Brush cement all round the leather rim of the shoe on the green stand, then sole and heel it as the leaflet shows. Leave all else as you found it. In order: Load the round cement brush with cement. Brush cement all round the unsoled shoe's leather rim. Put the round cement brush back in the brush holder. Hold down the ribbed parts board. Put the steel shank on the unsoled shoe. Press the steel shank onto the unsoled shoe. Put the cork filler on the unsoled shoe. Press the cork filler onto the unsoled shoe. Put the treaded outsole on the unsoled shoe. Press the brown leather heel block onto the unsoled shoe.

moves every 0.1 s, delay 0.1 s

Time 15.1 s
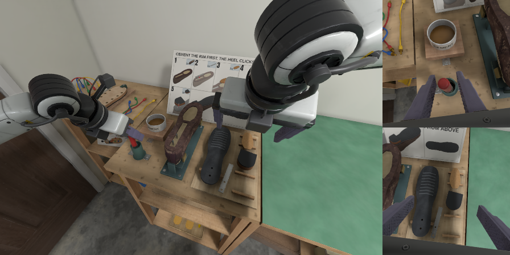C544 R536572321518587547594500465128e599513294 L452602341516587547595500468042e382559267 E494543

L500507501
hold
hold
L500500500500500500460
L500500500500500500460
L500500500500500500460
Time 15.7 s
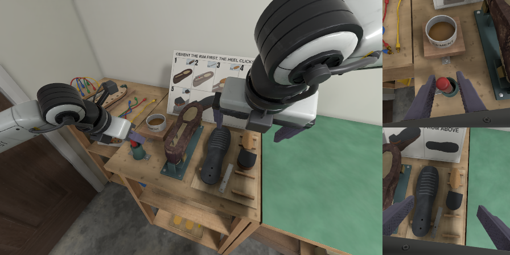C544 R536572321518587547594500465128e599513294 L452604341516587547595500468042e382560267 E494543

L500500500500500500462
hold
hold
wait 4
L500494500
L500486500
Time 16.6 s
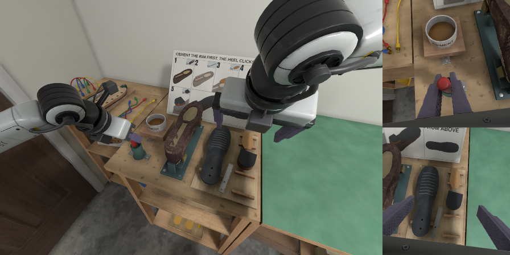C544 R536572321518587547594500465128e599513294 L452604341516587547595500468016e382560267 E494543

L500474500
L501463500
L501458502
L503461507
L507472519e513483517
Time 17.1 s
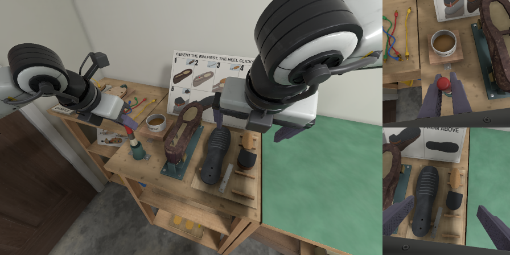C544 R536572321518587547594500465128e599513294 L453584343516587547595500468016e384552272 E494543

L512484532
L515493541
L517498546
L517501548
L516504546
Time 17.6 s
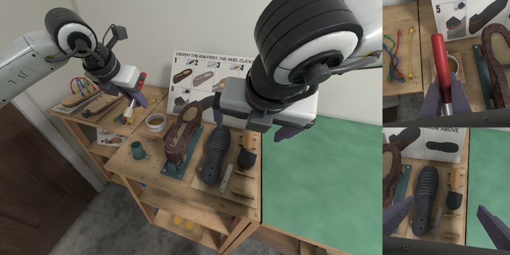C544 R536572321518587547594500465128e599513294 L461580365516587546595500468016e399547285 E494543

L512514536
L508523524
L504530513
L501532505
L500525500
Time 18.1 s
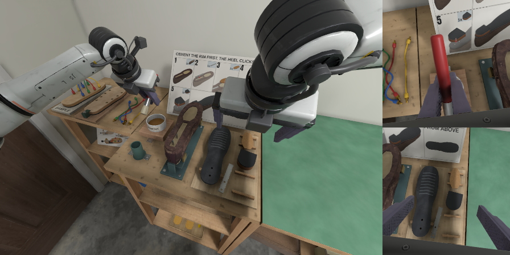C544 R536572321518587547594500465128e599513294 L465592377516587547595500468016e407552289 E494543

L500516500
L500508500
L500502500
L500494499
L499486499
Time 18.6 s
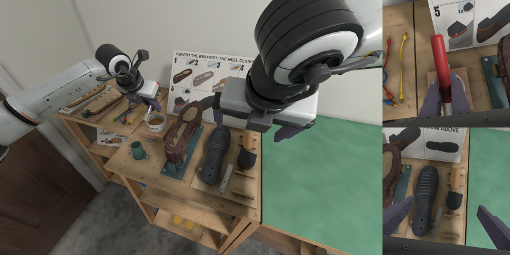C544 R536572321518587547594500465128e599513294 L465596376516587548595500468016e406554289 E494543

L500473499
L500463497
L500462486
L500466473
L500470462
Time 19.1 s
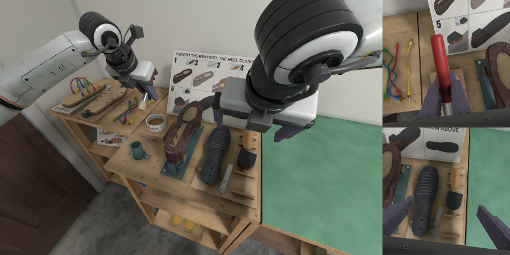C544 R536572321518587547594500465128e599513294 L464578370516586548595500468016e404546288 E494543

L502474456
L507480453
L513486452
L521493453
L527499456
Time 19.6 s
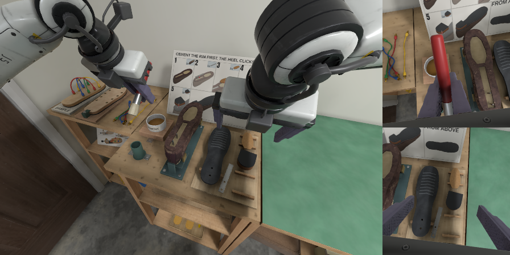C544 R536572321518587547594500465128e599513294 L470568345516586548595501468016e398542285 E494543

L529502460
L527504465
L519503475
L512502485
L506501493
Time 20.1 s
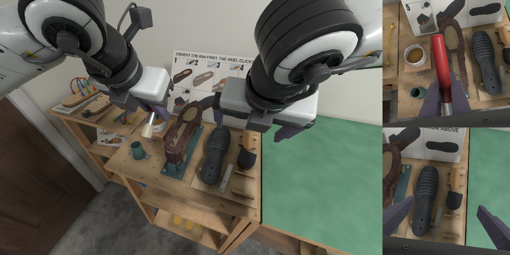C544 R536572321518587547594500465128e599513294 L482569330515586548595501468016e403541288 E494543

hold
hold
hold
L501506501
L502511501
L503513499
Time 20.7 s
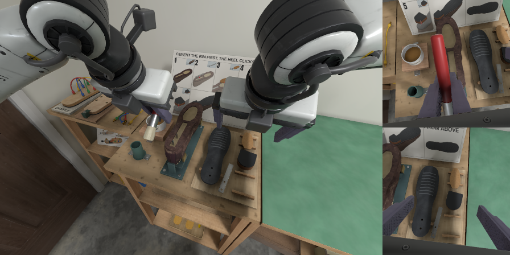C544 R536572321518587547594500465128e599513294 L483570329516587547595500468016e404541288 E494543

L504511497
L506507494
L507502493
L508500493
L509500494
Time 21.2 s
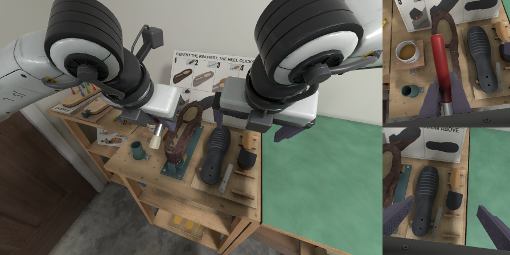C544 R536572321518587547594500465128e599513294 L486575326516587548595500468016e406543289 E494543

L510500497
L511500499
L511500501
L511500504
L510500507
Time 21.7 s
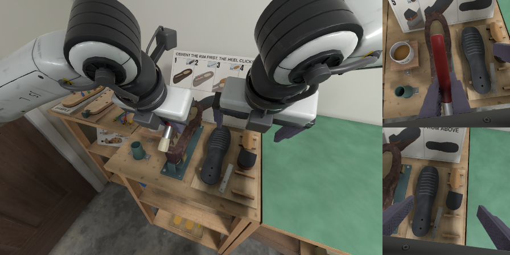C544 R536572321518587547594500465128e599513294 L492575326515587547595500468016e412542292 E494543

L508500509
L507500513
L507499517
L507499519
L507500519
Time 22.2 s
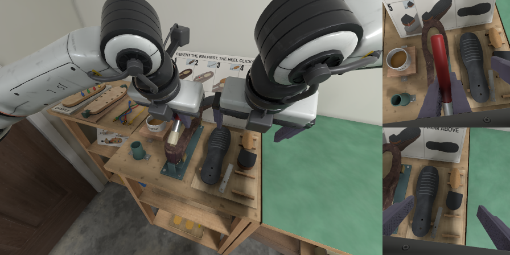C544 R536572321518587547594500465128e599513294 L496575333516587547595500468016e416542294 E494543

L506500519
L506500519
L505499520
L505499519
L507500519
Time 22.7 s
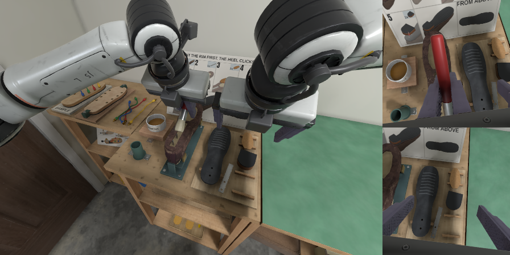C544 R536572321518587547594500465128e599513294 L499575344515587547595500468016e421541295 E494543

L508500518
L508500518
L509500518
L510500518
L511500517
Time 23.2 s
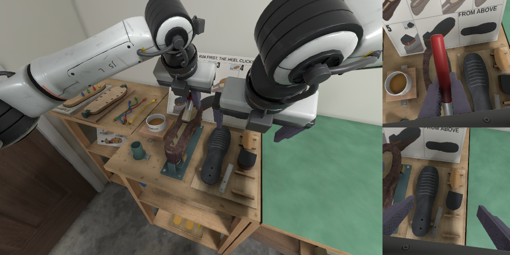C544 R536572321518587547594500465128e599513294 L504575354515587547595500468016e428540297 E494543

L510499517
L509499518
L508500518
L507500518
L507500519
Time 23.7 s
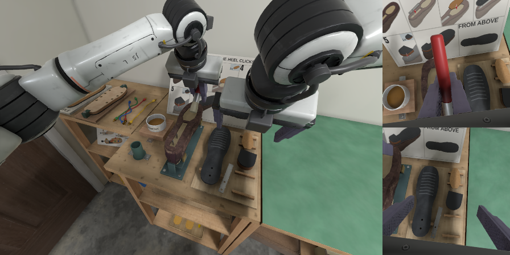C544 R536572321518587547594500465128e599513294 L509575364515587547595500468016e436539298 E494543

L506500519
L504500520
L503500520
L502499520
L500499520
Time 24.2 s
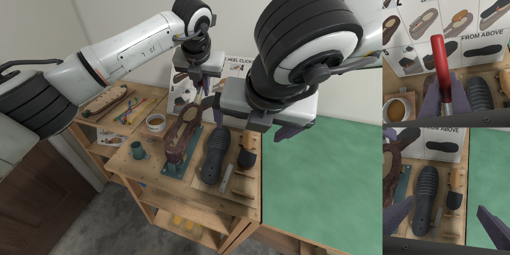C544 R536572321518587547594500465128e599513294 L511575375516587547595500468016e445537298 E494543

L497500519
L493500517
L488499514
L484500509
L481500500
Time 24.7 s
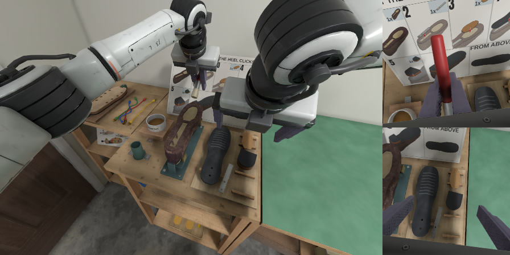C544 R536572321518587547594500465128e599513294 L507575384516587547595500468016e448536297 E494543

L482500493
L484500488
L487501485
L488501483
L489500483
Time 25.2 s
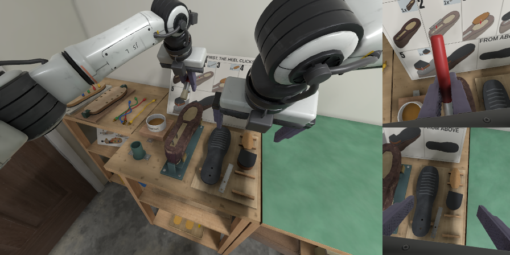C544 R536572321518587547594500465128e599513294 L499575378516586548595500468016e433539297 E494543

L491500482
L492500481
L493500481
L494500481
L495501481
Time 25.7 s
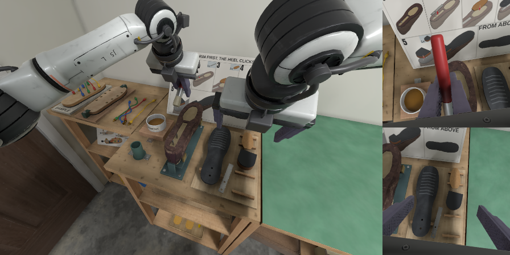C544 R536572321518587547594500465128e599513294 L494575369516586548595500468016e425540296 E494543

L496500481
L496500480
L497500480
L497501480
L497501480
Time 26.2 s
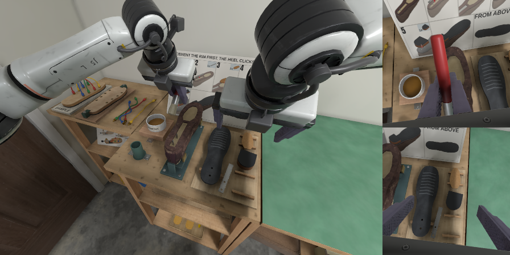C544 R536572321518587547594500465128e599513294 L492575358516586548595500468016e418541294 E494543

L496500481
L495500481
L493500481
L493500481
L493500481
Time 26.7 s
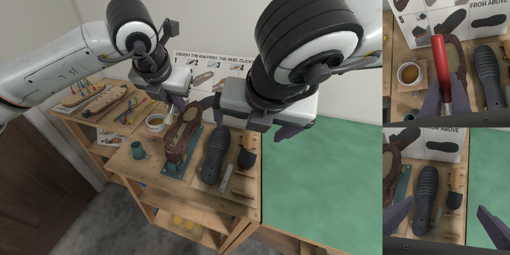C544 R536572321518587547594500465128e599513294 L489575346516586548595500468016e411542291 E494543

L493500481
L493500482
L493501482
L493501481
L494500481
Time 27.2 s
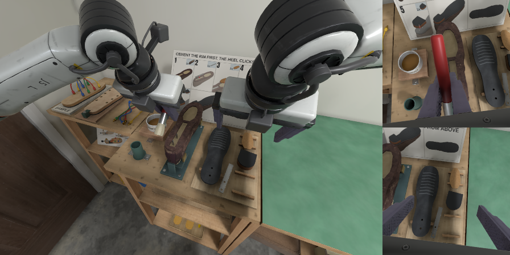C544 R536572321518587547594500465128e599513294 L486575337516586548595500468016e406543289 E494543

L495499482
L496497485
L497493492
L498490498
L499493501
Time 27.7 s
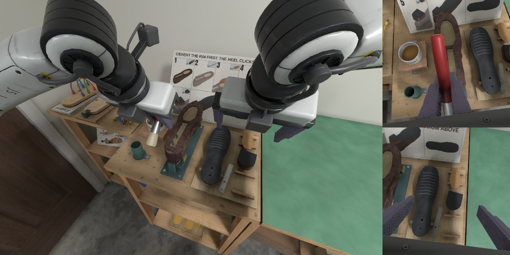C544 R536572321518587547594500465128e599513294 L483574329516586548595500468016e403542288 E494543

L500497501
hold
hold
L495500502
L489500505
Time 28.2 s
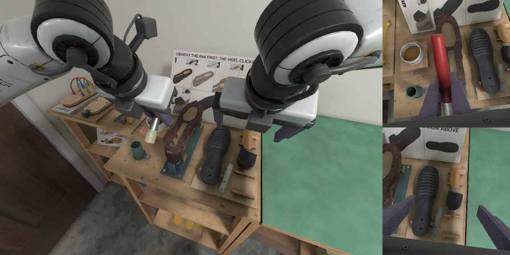C544 R536572321518587547594500465128e599513294 L483572329516587547595500468016e403541288 E494543

L480499510
L470499514
L463502517
L460506519
L464516518
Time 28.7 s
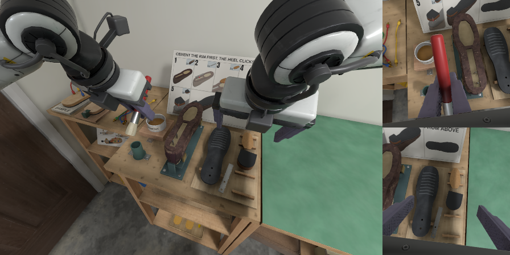C544 R536572321518587547594500465128e599513294 L465573337516587547595500468016e391544279 E494543

L470525514
L479526510
L486521507
L492514504
L495509502
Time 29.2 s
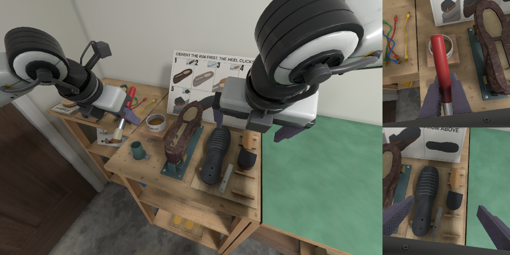C544 R536572321518587547594500465128e599513294 L454585342516587547595500468016e384551272 E494543

L497505501
L498503501
hold
hold
hold
L501501501502500499500
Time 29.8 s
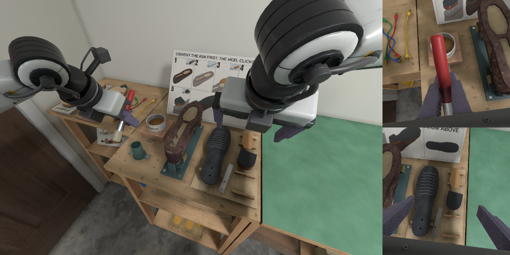C544 R536572321518587547594500465128e599513294 L453586343516587547595500468016e384552271 E494543

L501501502505500498500
L501502504509501496500
L502502505513502495500
L503503506515502494500
L503503507517502493500
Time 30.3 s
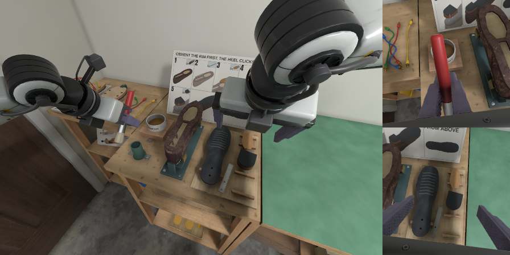C544 R536572321518587547594500465128e599513294 L454587344521579558594500467016e380555266 E494543

L503502507517502493500
L502502507517502493500
L502502507518502493500
L502502505517502493500
L502501504514501494500
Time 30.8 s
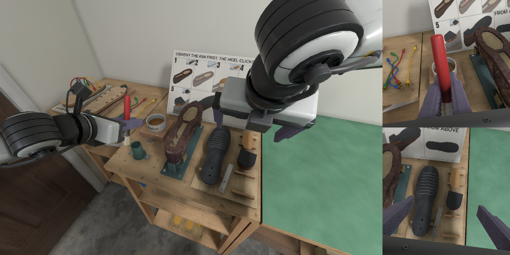C544 R536572321518587547594500465128e599513294 L455589348532553579593499463016e374563252 E494543

L502500504512501495500
L503500503510501496500e504524486
L504500502509502497500e513542482
L502501503509501497500e521554477
L498502503509500497500e523550475
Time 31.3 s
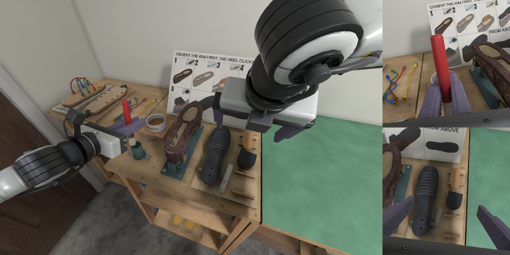C544 R536572321518587547594500465128e599513294 L457589350539530587591499460016e378583240 E494543

L497502502507499497500e519535481
L498501501504499498500e514522488
L500500501503500499500
Le506508495
hold
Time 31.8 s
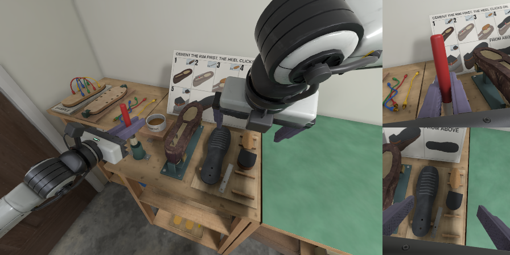C544 R536572321518587547594500465128e599513294 L457590351539519590592500460016e385594233 E494543

hold
hold
L501503500
L501507501e506507497
L500509501e508510495
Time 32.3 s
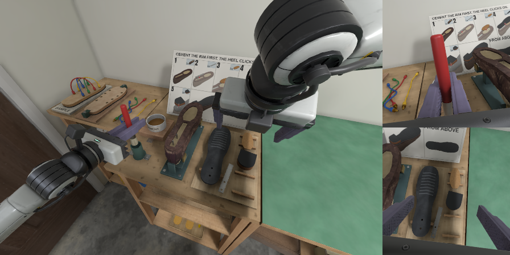C544 R536572321518587547594500465128e599513294 L457591351539519590592500460016e385595233 E494543

L500510500e507509494
L500513500e509511492
L500517500e512513490
L500521500e513513489
L500521499e513513488
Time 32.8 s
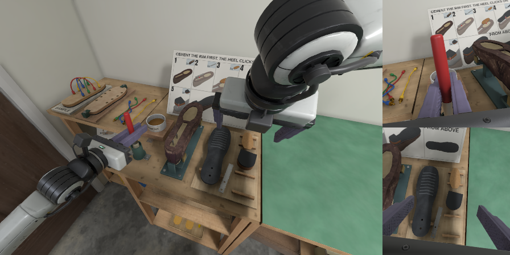C544 R536572321518587547594500465128e599513294 L457598351540519590592500460016e390601229 E494543

L499518499e511510490
L500513500e507506494
L500507500e503503497
L500502500
hold
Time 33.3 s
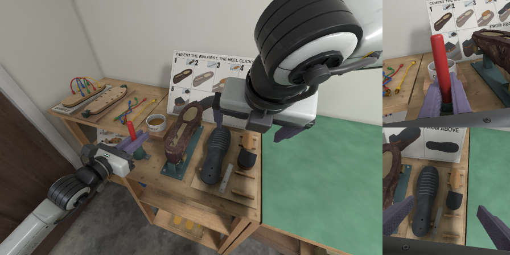C544 R536572321518587547594500465128e599513294 L457605351539519590592500460016e395605225 E494543

hold
L500500500500500500529
hold
hold
hold
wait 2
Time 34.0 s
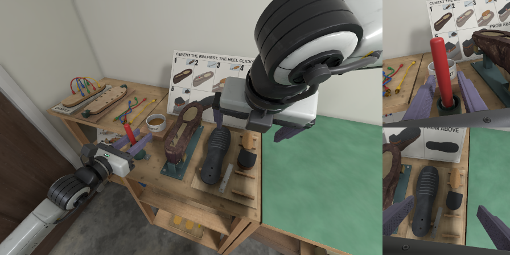C544 R536572321518587547594500465128e599513294 L457605351539519590592500460045e395605225 E494543

hold
hold
L500500500499500500500
L499499499497500501500
L499498498494499503500e502501505
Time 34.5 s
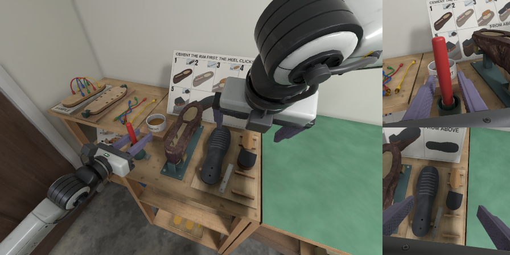C544 R536572321518587547594500465128e599513294 L457605351539521589592500460045e394605226 E494543

L499497497490499504500e504501511
L498497496486499505500
L497498495484498506500
L497499495483498507500
L498499494483498507500e494485535
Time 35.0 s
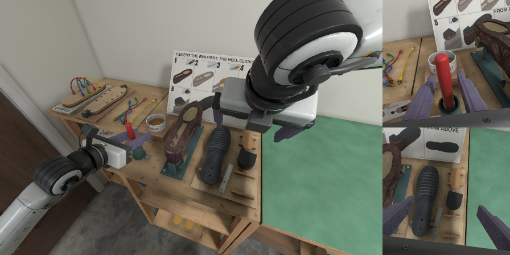C544 R536572321518587547594500465128e599513294 L456604348533547582593499463045e394602237 E494543

L497499493483498507500e494482536
L496500493483498507500
L496501493483498506500
L496501493483499506500
L496501493483499507500
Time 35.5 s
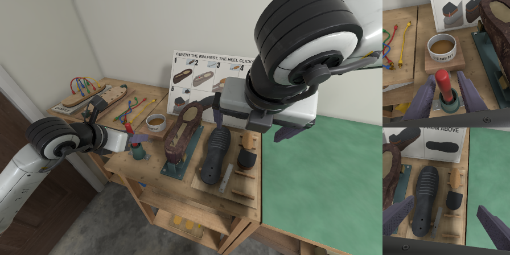C544 R536572321518587547594500465128e599513294 L454604345523574563594499466045e394594256 E494543

L497501493485498506500
L498500494488498505500
L498500496492500503500
L499500498495500502500
hold
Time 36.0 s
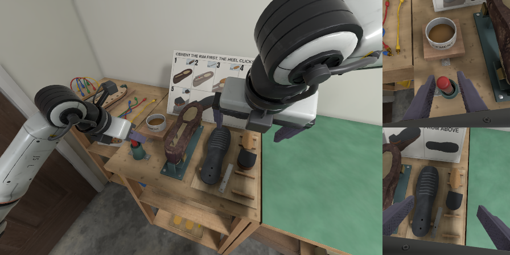C544 R536572321518587547594500465128e599513294 L452604342516586548595500468045e398589265 E494543

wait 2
L500500500500500500460
L500500500500500500460
L500500500500500500460
hold
L500500500500500500460
L500500500500500500479
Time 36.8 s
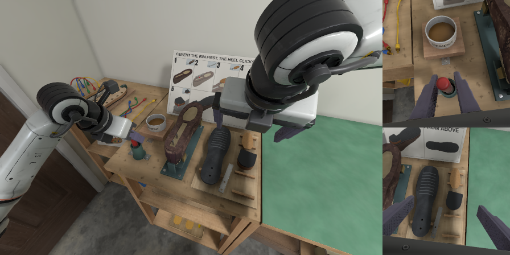C544 R536572321518587547594500465128e599513294 L453604342516587547595500468017e398588267 E494543

hold
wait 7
L500498500
L500493500
L500485500e494487506
L500472500e489474512
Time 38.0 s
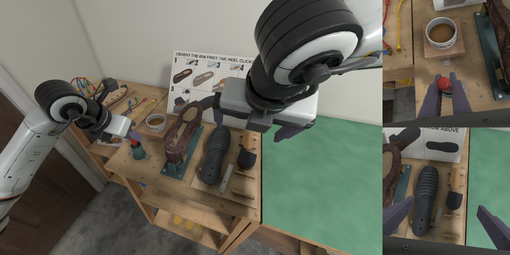C544 R536572321518587547594500465128e599513294 L453601342516587547595500468016e398586268 E494543

L500461500e487463516
L501455500e487456517
L501457504e489454515
L504468512e495461513
L508480522e505474514
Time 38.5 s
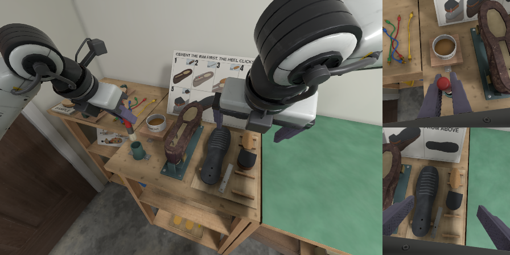C544 R536572321518587547594500465128e599513294 L453581343515587547595500469016e392567275 E494543

L513493534e516487517
L515503542e524495519
L516506546e528497519
L516506545
L513506538
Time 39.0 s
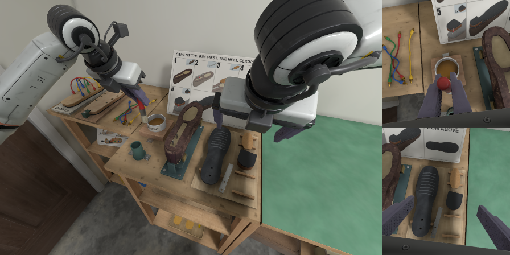C544 R536572321518587547594500465128e599513294 L460579364516587546595500468016e402558285 E494543

L510505529
L507503519
L504501511
L502501506
L501501504
